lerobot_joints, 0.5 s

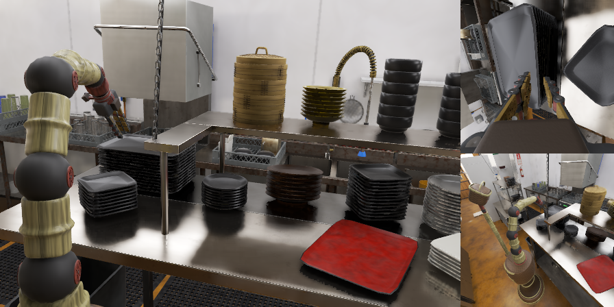R joints -12 8 11 80 -18 49 122, 737 87 289, 57 -12 -81, -80 17 -58, 28. Torso joints 361. Camera -683 -453 643, 96 7 -28, 9 -100 4
{"j1.pos": -12.2, "j2.pos": 7.6, "j3.pos": 11.1, "j4.pos": 80.3, "j5.pos": -18.2, "j6.pos": 49.2, "j7.pos": 122.5, "grip.pos": 21, "t1.pos": 360.6}

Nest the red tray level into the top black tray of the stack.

{"j1.pos": -11.8, "j2.pos": 3.5, "j3.pos": 10.7, "j4.pos": 83.3, "j5.pos": -16.5, "j6.pos": 52.3, "j7.pos": 118.5, "grip.pos": 16, "t1.pos": 360.6}
